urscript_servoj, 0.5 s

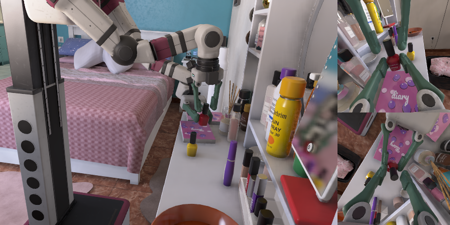R joints 42 -10 70 1 -105 85, 529 -100 124, 7 11 -99, 91 40 11, 34. L joints 33 -7 45 86 -54 81, 523 -87 80, 35 -92 -14, -93 -36 4, 28. Torso joints 799. Camera 503 -870 375, -11 93 -35, 99 14 6
servoj([0.7407, -0.1723, 1.2275, 0.0243, -1.8306, 1.4749]) # right
rq_move(168) # right
servoj([0.5760, -0.1271, 0.7823, 1.5023, -0.9464, 1.4147]) # left
rq_move(183) # left
set_torso([0.799])

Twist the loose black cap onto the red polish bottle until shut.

servoj([0.7397, -0.1720, 1.2384, 0.0241, -1.8426, 0.4978]) # right
servoj([0.5547, -0.1359, 0.8199, 1.4767, -0.9517, 1.5446]) # left
rq_move(255) # left
